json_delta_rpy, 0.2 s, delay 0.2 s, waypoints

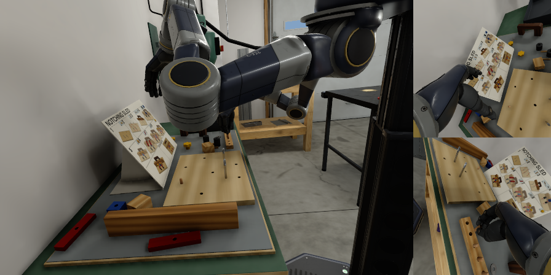R 472 -217 89, 2 6 -100, 39 92 6, 0, tips 15 39 124, 24 57 126, 6 52 125, -9 41 61, -21 40 55. L 522 148 336, 0 0 -100, -94 34 0, 96, tips 15 12 123, 21 -106 124, 4 -106 125, -13 -107 122, -28 -104 102. Base. Camera 131 722 417, 41 -85 -33, -91 -40 -11

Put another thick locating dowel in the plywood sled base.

{"right": {"position": {"x": 40.1, "y": 137.9, "z": 19.6}, "rotation": {"roll": 0.0, "pitch": 0.1, "yaw": -0.1}, "thumb": {"thumb_x": 1.1, "thumb_y": 5.4, "thumb_z": -1.9}, "index": {"index_x": -1.3, "index_y": -4.6, "index_z": -1.0}, "middle": {"middle_x": 0.3, "middle_y": -1.5, "middle_z": 0.1}, "ring": {"ring_x": -0.1, "ring_y": -0.8, "ring_z": 0.3}, "little": {"little_x": 0.8, "little_y": 0.0, "little_z": 0.8}}, "left": {"position": {"x": 0.2, "y": 0.6, "z": -0.2}, "rotation": {"roll": 0.0, "pitch": -0.1, "yaw": 0.0}}, "base": {"forward": -0.8, "left": 0.3, "turn_left": 0.0}}
